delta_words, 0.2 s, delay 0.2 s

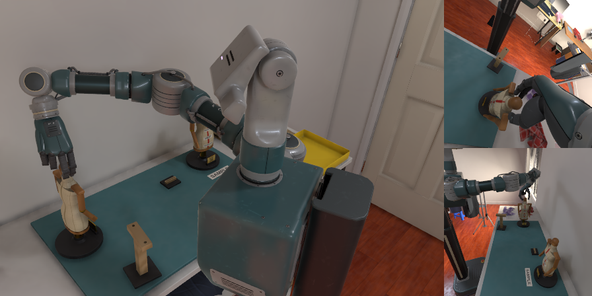R -379 601 825, -12 98 16, 54 20 -82, 41, tips 15 19 124, 24 75 126, 6 75 126, -10 40 66, -21 39 60. Base. Camera 891, 3 54 84, 100 -5 0

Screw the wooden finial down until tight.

R away 1 ccw 13 open 1t500500500i500500500m500500500r500500500l500500500 B500500500
